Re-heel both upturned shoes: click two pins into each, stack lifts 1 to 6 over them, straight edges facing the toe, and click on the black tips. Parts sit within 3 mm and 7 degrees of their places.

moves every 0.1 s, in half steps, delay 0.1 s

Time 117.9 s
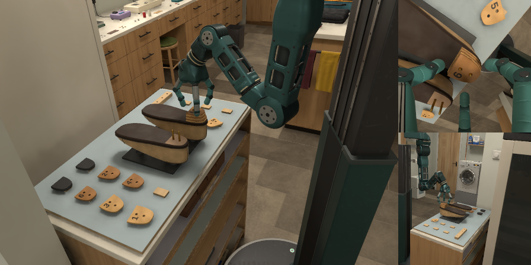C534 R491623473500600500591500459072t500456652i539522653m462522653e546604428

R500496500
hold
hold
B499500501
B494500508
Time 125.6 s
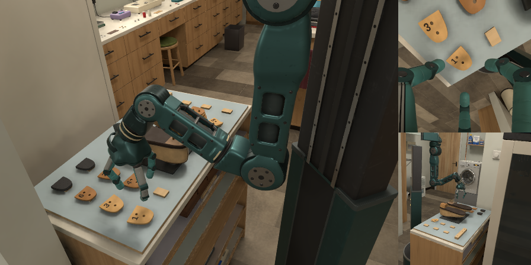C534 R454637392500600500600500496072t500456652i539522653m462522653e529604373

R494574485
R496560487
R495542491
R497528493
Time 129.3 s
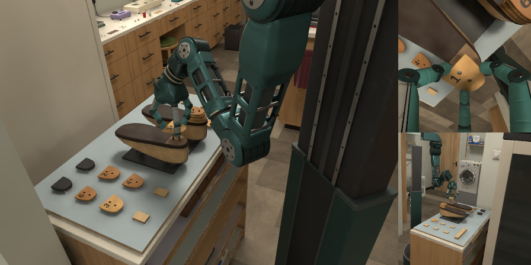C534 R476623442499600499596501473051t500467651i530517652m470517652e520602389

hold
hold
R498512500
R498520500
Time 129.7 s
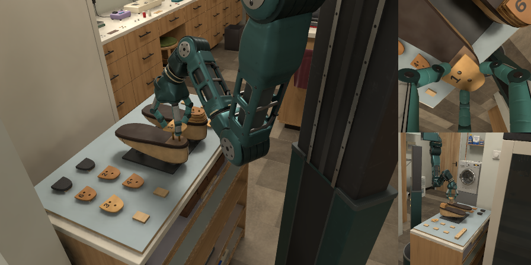C534 R476623442500600500596500473051t500467651i530517652m470517652e520602389

R498522500
R500518500
R500518500
R500520498
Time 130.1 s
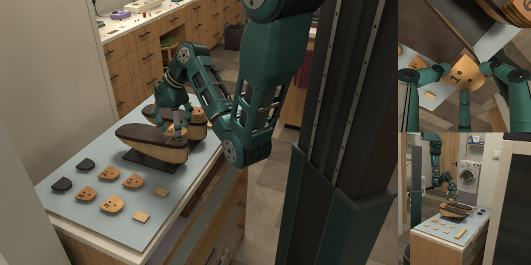C534 R476627442500600500596500473051t500467651i530517652m470517652e521603388

R500520500
R500520500
R500520500
R500520498
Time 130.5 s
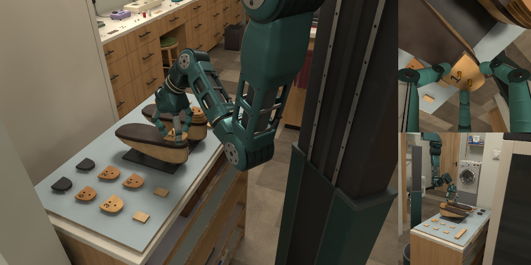C534 R476631442500600500596500473051t500467651i530517652m470517652e522603386

R500512500
R500504500i484492494m517492494
hold
Ri483492494m517492494
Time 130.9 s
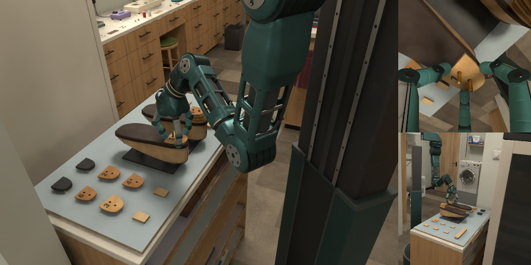C534 R476634442499600501596501473051t500467651i530517652m470517652e523603385

Rt500507498i487494496m513494496
R500502500t500502499i496498499m505498499
Rt500499500i501500500m499500500
R500500500t500499500i501501500
Rt500498500i501501500m499501500
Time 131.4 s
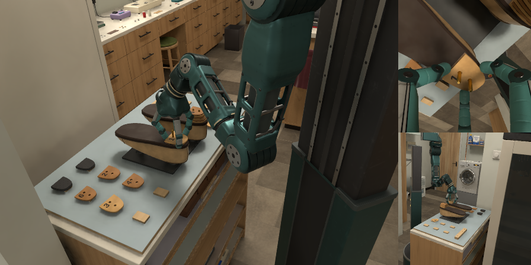C534 R476634442499600501596501473054t500467651i532518652m469518652e523603385

Rt500497500i501501500m498501500
Rt500493501i505503500m495503500
R500496500t500491501m495503500
R498492500t500491501
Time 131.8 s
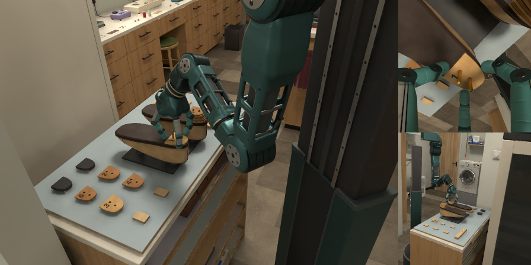C534 R476634442500600500596500473061t500462651i535520652m466520652e523603385

R486486498t500495501
R471482494t500500501
R443486490
R417494486500502500500
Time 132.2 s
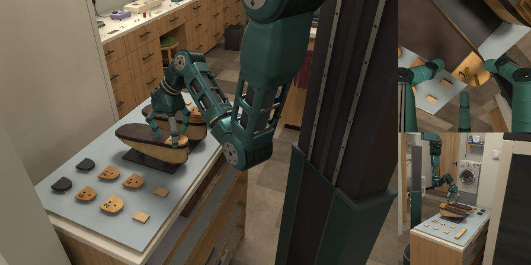C534 R472631441500600500596500473069t500456653i537521652m463521652e521603386

R402498481498504500500
R396500481
R394506480500504502500
R394514480
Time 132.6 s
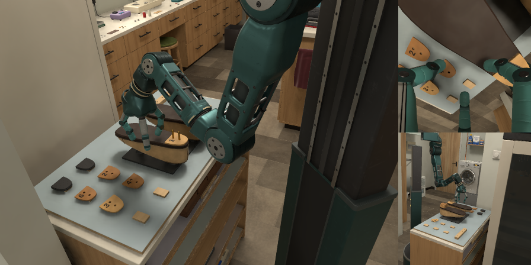C534 R451630438501600500596499471069t500457653i537521652m463521652e512601391

R398526481
R403538484502502502500
R421556486502504500500
R437570489500504500500
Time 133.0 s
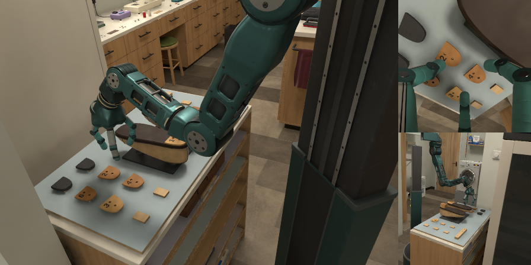C534 R429637434500600500595500469069t500457653i537521652m463521652e500597393

R461572492
R480564497500502502500
R494548499
R500532500502502502500
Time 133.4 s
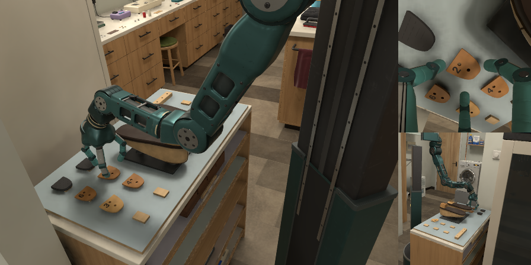C534 R422650433501600500595499468069t500457653i537521652m463521652e495594394

R502516500
hold
hold
R500516500500498500500t500503499i498499500m502499500
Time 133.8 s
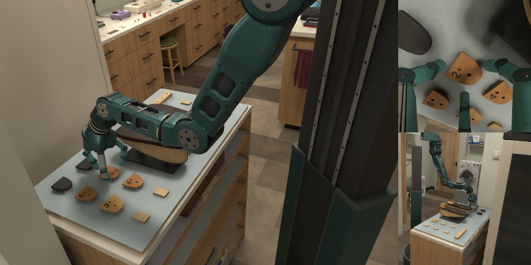C534 R422654433500600500594500467069t500457653i537521652m463521652e495595393

R502528500t500509499i493496500m507496500
R502522500t500512500i490494500m510494500
Rt500507500i493496500m506496500
Rt500503499i495497499m505497499
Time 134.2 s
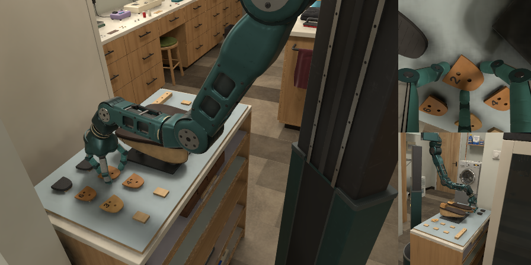C534 R422658433500600500595500468052t500466652i531518652m470517652e495595393

Rt500507497i490494496m511494496
Rt500512496i484491494m517490494
R500496500m516491494
R500482500
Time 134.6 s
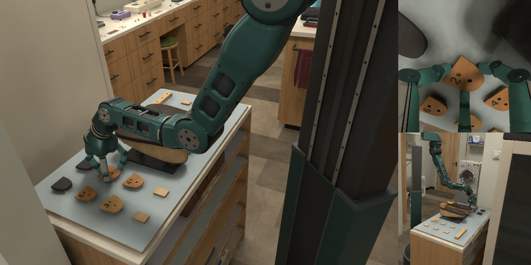C534 R422658433500600500595500468049t500468651i529517652m471517652e495595393

R502462500
R506436501
R512418502500502500500
R525408506
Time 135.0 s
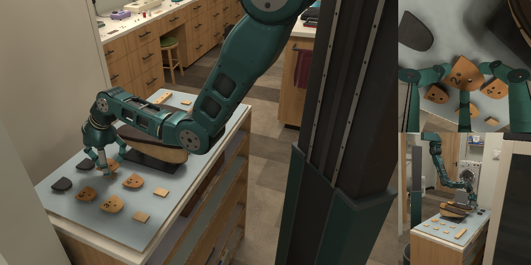C534 R423648433500600500595500468049t500468652i529517652m471517652e496595393

R539408508498502500500
R557418510498502500500
R575432513
R588450517500502498500
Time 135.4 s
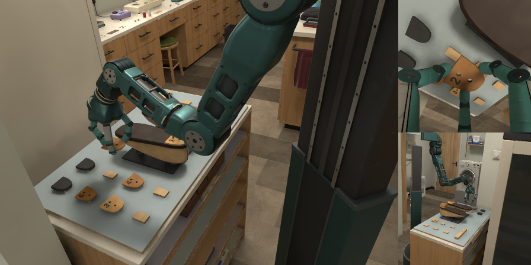C534 R432630435499600500594501466049t500468652i529517652m471517652e499596393

R594466518500504498500
R600482519
R602492519498502498500
R599498517498502498500
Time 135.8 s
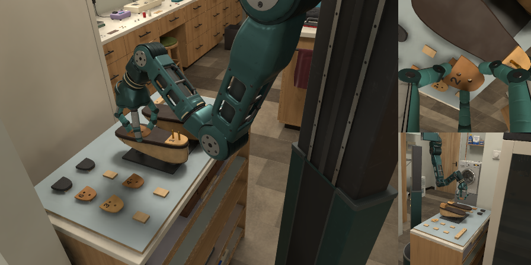C534 R453623438499600500593501464049t500468652i529517652m471517652e508599392

R589500515
R577502513500502498500
R561502511
R543500508500502500500
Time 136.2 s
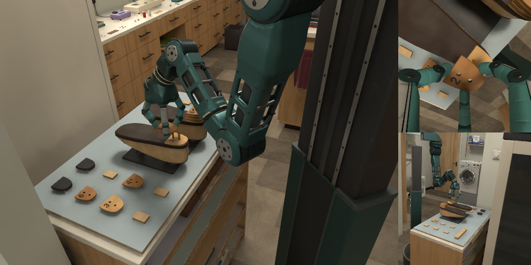C534 R471623441500600500593500463049t500468652i529517652m471517652e518602389

R527500506
R514500504
hold
R500500500
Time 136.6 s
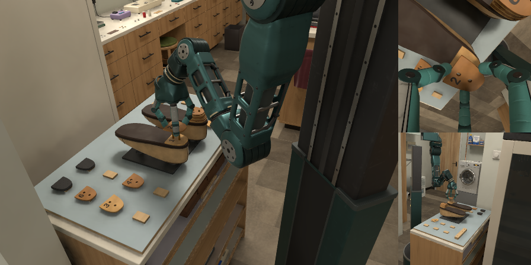C534 R476623442499600500593501462049t500468652i529517652m471517652e520602388

hold
R500502500
R500510500
R500520500500498498500
R498522500
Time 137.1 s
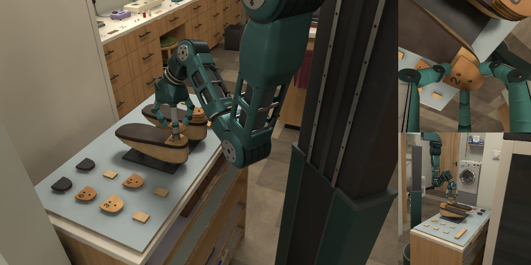C534 R476625442500600500593500462049t500468652i529517652m471517652e520602388

R498520500
R500522500
R500526500
R500528500500500502500
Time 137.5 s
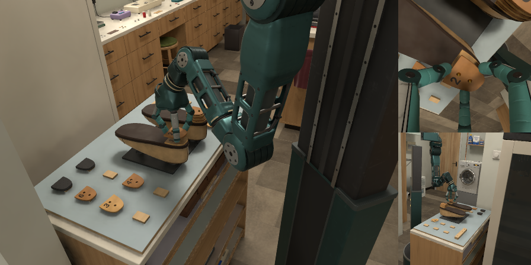C534 R476629443501600500593500463049t500468652i529517652m471517652e521603386

R500528500
R500518500
hold
hold
